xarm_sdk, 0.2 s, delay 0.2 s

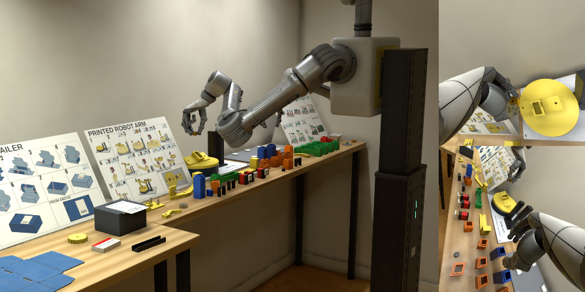R 528 -157 192, 0 0 -100, 67 74 0, 43, tips 14 21 134, 26 80 135, 7 80 135, -11 43 71. L 671 212 199, -1 -1 -100, -94 -34 1, 16, tips 16 -34 134, 27 -65 135, 7 -66 135, -11 -47 60. Base. Camera -759 2057 604, 57 -80 -20, -82 -58 0
right.set_servo_cartesian([527.6, -156.8, 191.9, -179.8, 0.0, 138.1])
right.set_gripper_position(352)
right.move_thumb(13.7, 20.9, 134.3)
right.move_index(25.7, 79.8, 135.0)
right.move_middle(7.3, 80.2, 135.3)
right.move_ring(-10.7, 43.4, 71.3)
left.set_servo_cartesian([670.6, 211.6, 198.8, 179.2, -0.2, -69.9])
left.set_gripper_position(129)
left.move_thumb(15.8, -33.5, 133.7)
left.move_index(26.8, -65.0, 135.4)
left.move_middle(6.6, -65.9, 135.5)
left.move_ring(-11.0, -46.9, 60.1)
base.move(0.0, 0.0, 0.0)

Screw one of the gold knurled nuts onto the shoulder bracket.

right.set_servo_cartesian([527.3, -156.9, 191.7, -179.8, -0.1, 138.2])
right.set_gripper_position(353)
right.move_thumb(13.5, 21.0, 134.3)
right.move_index(25.8, 79.9, 135.0)
right.move_middle(7.1, 81.1, 135.0)
right.move_ring(-10.7, 43.4, 71.4)
left.set_servo_cartesian([700.0, 243.4, 143.5, 180.0, 0.0, -60.6])
left.set_gripper_position(6)
left.move_thumb(17.8, -63.5, 121.7)
left.move_index(22.7, -48.3, 128.6)
left.move_middle(5.8, -50.3, 128.2)
left.move_ring(-11.0, -46.3, 60.2)
base.move(0.0, -0.1, 0.0)
